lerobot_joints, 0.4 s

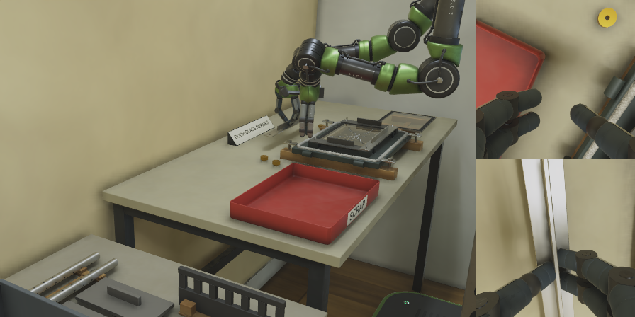R joints -20 28 53 -14 -50 -153, 636 -35 72, -12 0 -99, -99 1 12, 0, tips 0 -7 144, 12 7 146, -12 7 146. L joints 16 -5 108 34 -99 99, 428 274 137, -4 10 -99, 32 -94 -11, 25, tips 0 22 145, 12 -21 146, -12 -21 147. Torso joints 815. Base. Camera -195 1729 578, 48 -81 -32, -86 -51 2
{"right_j1.pos": -20.1, "right_j2.pos": 28.3, "right_j3.pos": 52.6, "right_j4.pos": -14.5, "right_j5.pos": -50.3, "right_j6.pos": -153.4, "right_grip.pos": 0, "right_thumb_x.pos": 0.0, "right_thumb_y.pos": -6.9, "right_thumb_z.pos": 144.0, "right_index_x.pos": 11.5, "right_index_y.pos": 7.3, "right_index_z.pos": 146.0, "right_middle_x.pos": -11.5, "right_middle_y.pos": 7.3, "right_middle_z.pos": 146.4, "left_j1.pos": 16.3, "left_j2.pos": -5.5, "left_j3.pos": 108.1, "left_j4.pos": 34.2, "left_j5.pos": -99.0, "left_j6.pos": 99.3, "left_grip.pos": 20, "left_thumb_x.pos": 0.0, "left_thumb_y.pos": 21.6, "left_thumb_z.pos": 145.4, "left_index_x.pos": 11.5, "left_index_y.pos": -20.6, "left_index_z.pos": 146.3, "left_middle_x.pos": -11.5, "left_middle_y.pos": -20.8, "left_middle_z.pos": 146.6, "t1.pos": 815.2, "forward.pos": 0.0, "left.pos": 0.0, "turn_left.pos": 0.0}

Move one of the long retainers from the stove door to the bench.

{"right_j1.pos": -19.8, "right_j2.pos": 35.5, "right_j3.pos": 30.9, "right_j4.pos": -19.0, "right_j5.pos": -35.8, "right_j6.pos": -147.5, "right_grip.pos": 0, "right_thumb_x.pos": 0.0, "right_thumb_y.pos": 1.1, "right_thumb_z.pos": 140.0, "right_index_x.pos": 11.5, "right_index_y.pos": 0.3, "right_index_z.pos": 143.0, "right_middle_x.pos": -11.5, "right_middle_y.pos": -0.7, "right_middle_z.pos": 143.4, "left_j1.pos": 16.3, "left_j2.pos": -5.5, "left_j3.pos": 108.2, "left_j4.pos": 34.2, "left_j5.pos": -99.0, "left_j6.pos": 99.3, "left_grip.pos": 20, "left_thumb_x.pos": 0.0, "left_thumb_y.pos": 21.5, "left_thumb_z.pos": 145.4, "left_index_x.pos": 11.5, "left_index_y.pos": -21.0, "left_index_z.pos": 146.4, "left_middle_x.pos": -11.5, "left_middle_y.pos": -20.5, "left_middle_z.pos": 146.9, "t1.pos": 815.3, "forward.pos": 0.2, "left.pos": -0.1, "turn_left.pos": 0.0}
